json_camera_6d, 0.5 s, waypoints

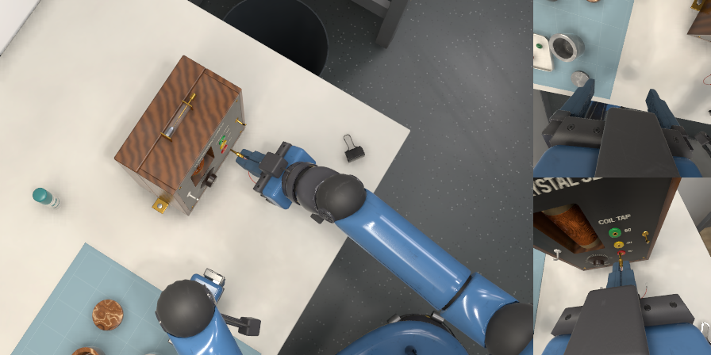R -33 -30 1239, -65 -28 71, 53 -83 16, 5. L -107 215 1163, 0 19 98, 46 -87 17, 94. Camera 1315, 0 -19 -98
{"right": {"position": [-0.033, -0.030, 1.239], "rotation": [-0.543, -0.480, -0.688, 0.531, -0.832, 0.162], "gripper": 0.005}, "left": {"position": [-0.107, 0.215, 1.163], "rotation": [-0.888, -0.451, 0.087, 0.459, -0.872, 0.170], "gripper": 0.094}}

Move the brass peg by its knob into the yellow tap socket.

{"right": {"position": [-0.037, -0.033, 1.238], "rotation": [-0.544, -0.481, -0.688, 0.531, -0.832, 0.162], "gripper": 0.000}, "left": {"position": [-0.107, 0.215, 1.163], "rotation": [-0.888, -0.451, 0.087, 0.459, -0.872, 0.170], "gripper": 0.094}}
